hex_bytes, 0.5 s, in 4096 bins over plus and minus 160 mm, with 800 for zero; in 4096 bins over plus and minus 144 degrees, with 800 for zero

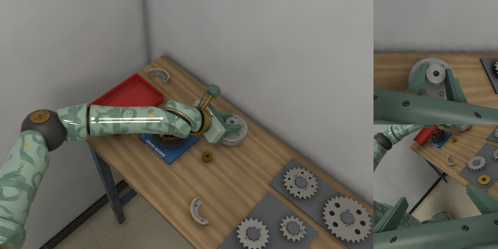R 100 593 55, -35 62 71, 93 29 21, 110. L 146 786 566, 71 58 39, 49 -2 -87, 33. Camera 1673, 2 82 58, 100 -3 0

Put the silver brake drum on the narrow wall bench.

80080080080080080000073980E8BC7FC8038028A9
